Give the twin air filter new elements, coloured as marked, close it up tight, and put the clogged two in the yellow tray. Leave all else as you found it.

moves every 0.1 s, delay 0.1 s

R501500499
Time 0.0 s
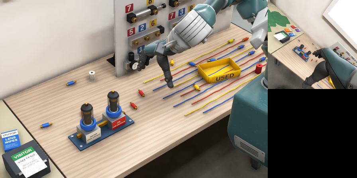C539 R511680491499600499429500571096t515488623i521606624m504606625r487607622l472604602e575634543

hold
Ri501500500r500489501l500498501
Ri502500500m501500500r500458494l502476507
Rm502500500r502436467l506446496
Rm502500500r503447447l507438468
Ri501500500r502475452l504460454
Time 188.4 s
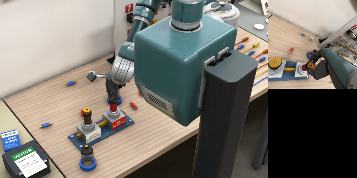C539 R476745544499600500482499598016t516530624i525560625m507562625r490543556l478542551e516649575

R500501499500557500500t502523492i496488496m500489496
R500501499500559500500t502521493m500490496
R500501499500559500500t502520493i498489496m500491496e495515493
R500501499500559500500t502520494e496507495
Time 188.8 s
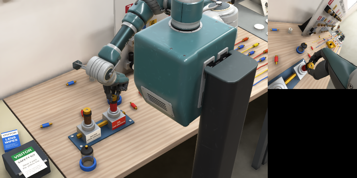C539 R476745544500600500554500584017t515529624i524561626m506562625r490543556l478542551e514659572

R499501499500559500500t502519494m499492497
R499501500500559500500t502521493m499491496
R499501500500558500500t503522493i498488496m499490496
R499501500500558500500t503524492i497487496m500489496
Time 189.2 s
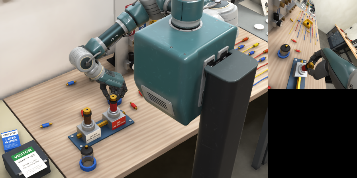C539 R476745544500600500598500518017t515530624i524561625m506562625r490543556l478542551e515664571

R500501500500559500500t504525491i497487495m500488495
R500501500501559500500i497486495
R500502500501559500500t504523492
R500501500501559501500i498486495
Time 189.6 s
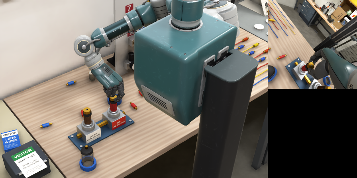C539 R476745545501600500581499441016t514530624i524561626m506563625r490543556l478542551e526668574

R500501500501559501500
R501502500500559501500
R501502500500559500500
R501501500500558500500t503522493i496487496m500489496
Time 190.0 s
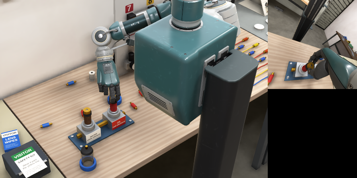C539 R476745545500600500512500401016t515530624i525561626m506562625r490543556l478542551e545670578

R501501499500548500500
R501501499500535501500
R501501499500520500500t504521493
Rt504520493i498488495m499490496
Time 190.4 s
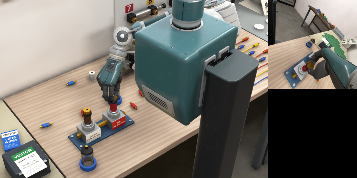C539 R476745545500600499448499415017t515530624i524561626m506562625r490543556l478542551e561669579

Rt503519494
R501501500501500500500i498488496
Rt502520493
Rt502522492i498486495m500489495
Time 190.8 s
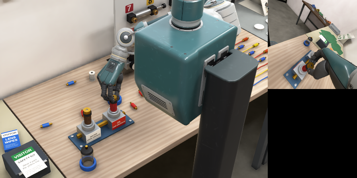C539 R476745545500600499442499418017t516530624i524562626m506562625r490543556l478542551e563669579

Rt502517495i498489497m500492497
R501502499t501506499i499496499m500497499
Rt500499500i500501500m500501500
Rt500499500i500501500m500501500
R501502500500498500500t500498500i500502500m500502500
R501502500500489500500t500498500i500502500m500502500
R500501499501476500500t500494500i499507499m500506500r500499501l500499501
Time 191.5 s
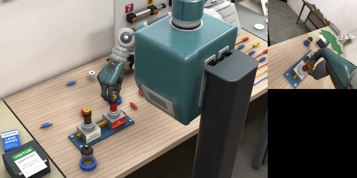C539 R476745545500600499443499418021t516528624i524564626m505564625r490543556l478542551e563669579

R499501499501460500500t500492500i499511499m500510500r500499502
R499501499500448500500m501511500r500498506l501498505
R498499499500442500500i500505500m501505500r500499504l501499504
R498498498500440500500i501500500m501500500r500497505l501499506
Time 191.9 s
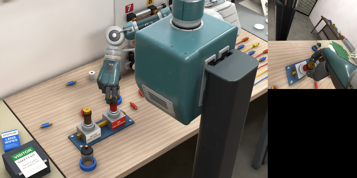C539 R476746545500600500489500401037t516521624i523574625m506574625r490542558l478540552e551671578

R499498498500440499500r500498504
R500499499500440499500l501499504
R499499499500440500500i500499500l500500502
R499499499501440500500r500501501e460490489
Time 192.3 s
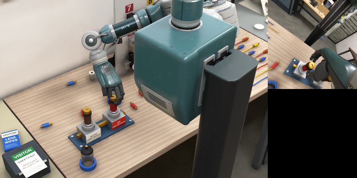C539 R476745545500600499566500425039t516520624i524574625m506574625r490539564l479539558e531671575

R500499498501440500500r500501501
R499499498501440500500e468479492
R500499498500441500500r500500501e472474494
R500499498500441499500
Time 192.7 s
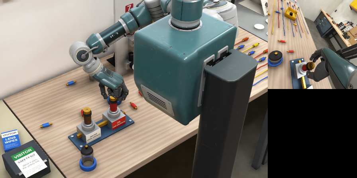C539 R476746545499600500600501500039t516520624i524573625m507574625r490540565l478539559e517665572

R501499497500441499500
R501499497500441500500
R501499498500442500500
R501500498500444500500e503481505
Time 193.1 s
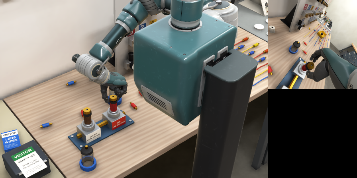C539 R476745544500600500566500575039t516520624i524573625m507574625r490540566l478539559e511656571

R500500498500453500500
R500499498500465500500
R500499498500481500500
hold
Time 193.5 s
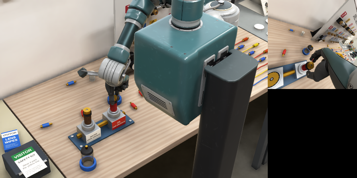C539 R476745544500600500505500600039t516520624i524573625m507574625r490540566l478539559e512649572

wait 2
R500500499
hold
R500500499
R500500499
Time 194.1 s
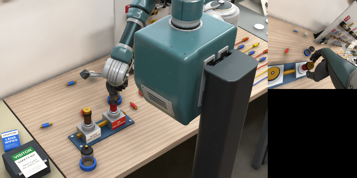C539 R476745544500600500499500600039t516520624i524573625m507574625r490540566l478539559e512649573

hold
R500500499
hold
Rt499503500i500497500m500497500
Rt499508500i500492500m500492500
Rt500512500i500488500m500488500
Rt500511500i500489500m500489500
R500500499500502500500t501509498i499495499m500495498r500501499
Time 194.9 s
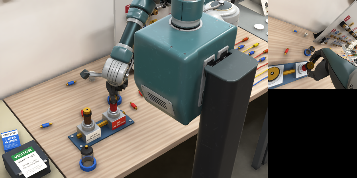C539 R476745544500600500499500600025t515526624i524567626m507567625r490540566l478539559e513649573

R499500499500512500500t502523491i498490496m499491495r500501498l501500498
R499500498500524500500t505537482i497483492m499484491r500500497
R499499499501539500500t505537482r500500497l501501497
R499499499501551500500t506538481i497482492m499481490r500500497
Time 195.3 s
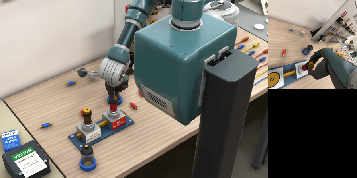C539 R476746544500600500516500599018t514530624i524562625m506564625r491540564l479539558e512651572

R499499500501558500500i497483493r500500497l500500498
R499499501500560500500t507536482r499500497l500500498
R500499501500560500500t507533484i497484494m500481491l500500498e509516501
R500499501501559500500t508531485i497485494m500482491r500500497l500501498e508505503
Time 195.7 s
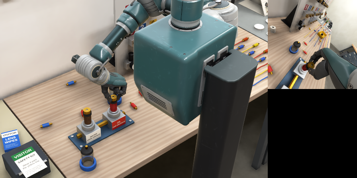C539 R475746544500600500580500560017t512532623i524562625m505564625r490540560l479540555e512660570

R500499501501559501500t508530487i498486495m500483492r500501497l500501498
R500499501501559501500t507529487m499484492l500501498
R500499501500560501500t507529488i498486495l500501498
R500500501500560501500r500501499l500501498
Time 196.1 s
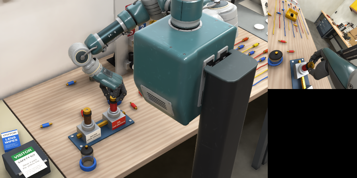C539 R475746544501600500598500481017t513531623i524562625m506564625r490541557l478541553e517664572

R501500501501560501500
R501499500501560500500
R501499500501560500500t506528488r499502499
R501500500501559501500
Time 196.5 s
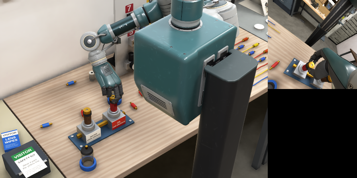C539 R476746545501600500552499414017t514531623i524563625m505564625r490542556l478542551e532668577

R502500499501559501500
R502499499501558501500t505530487i497484494m501484492
R501499499501548500500
R501499499501535500500
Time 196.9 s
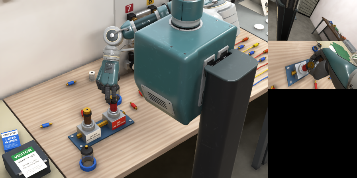C539 R476746545501600500472500404017t515531623i524563625m505564625r489543556l478542551e554668580

R501499499500520501500m499482492
hold
hold
hold
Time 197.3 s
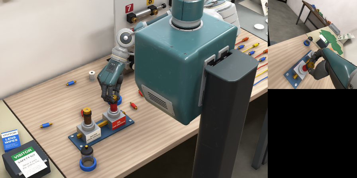C539 R476746545500600499442499419018t514532623i523563625m507565625r489543556l478542551e562667579

hold
Rt503516495i499492497m499490496
Rt501500500i500499500m500499500
R500500499501500499500t500499500i500501500m500501500
R500500499501499499500t500498500i500501500m500502500
